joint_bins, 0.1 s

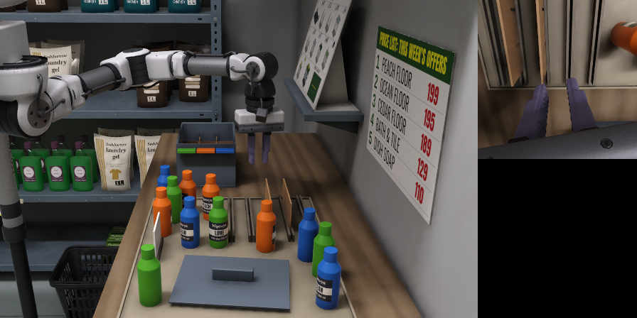R joints -63 96 85 97 -96 -94 43, 751 127 155, 0 0 -100, -98 -22 0, 22. Torso joints 648. Base. Camera 668 -1063 587, 3 94 -34, 100 -3 1

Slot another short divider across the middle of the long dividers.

136 126 129 126 131 129 134 51 128 128 128 128
